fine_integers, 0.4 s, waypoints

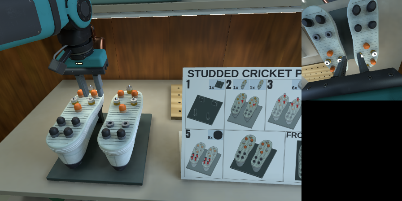R 415 -194 202, 13 -4 -99, 28 96 0, 31. Base. Camera -83 -265 478, 82 -15 -55, -21 -98 -5
41495,-19366,20190,4235,29764,-252,3080,0,0,0

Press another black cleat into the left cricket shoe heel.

47418,-34456,18166,4334,27851,-923,3080,13,3,0
